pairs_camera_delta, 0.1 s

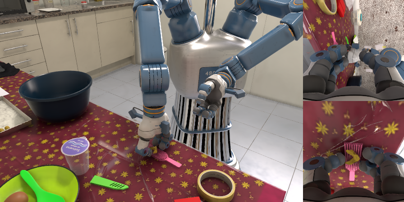R 7 138 675, 1 91 42, 64 -33 69, 28, tips 0 -27 108, 15 25 110, -15 22 108. L 151 12 673, -61 57 -55, -16 -77 -62, 22, tips 0 23 116, 15 -22 117, -15 -21 117. Camera 466, -1 -88 -48

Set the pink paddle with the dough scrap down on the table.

R: position x=+0 y=+0 z=+0 grip=+6 thumb thumb_x=+0 thumb_y=-2 thumb_z=+0 index index_x=+0 index_y=+2 index_z=+0 middle middle_x=+0 middle_y=+4 middle_z=+1 | L: grip=+1 thumb thumb_x=+0 thumb_y=+1 thumb_z=+0 index index_x=+0 index_y=+0 index_z=+0 middle middle_x=+0 middle_y=-1 middle_z=+0
